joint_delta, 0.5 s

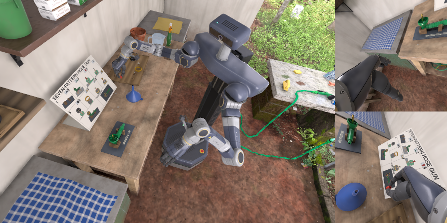R joints 71 75 -59 91 72 -83 1, 516 -379 180, 0 0 -100, 98 19 0, 1, tips 15 36 124, 16 58 125, 7 45 63, -10 42 56, -22 42 51. L joints 58 65 -55 110 52 -98 29, 490 275 173, 0 0 -100, -100 0 0, 96, tips 15 12 123, 21 -106 124, 4 -106 125, -13 -107 122, -28 -104 102. Torso joints 582. Base. Camera 749 499 982, -38 -47 -80, -86 50 11

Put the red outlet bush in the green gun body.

R329529473462472531565499t501508498i502491497m500500500r500500500l501500500 L500500501500501499500500 B500500500
